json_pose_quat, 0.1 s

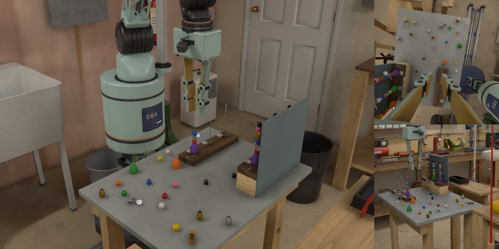R 602 -228 225, 0 0 -100, -100 0 0, 31. Camera 1332 -1043 682, -62 66 -43, 73 69 1
{"arm": {"position": [0.602, -0.228, 0.225], "rotation": [0.002, -0.708, 0.706, 0.002], "gripper": 0.031}}

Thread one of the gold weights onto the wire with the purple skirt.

{"arm": {"position": [0.640, -0.264, 0.208], "rotation": [0.000, -0.708, 0.707, 0.000]}}
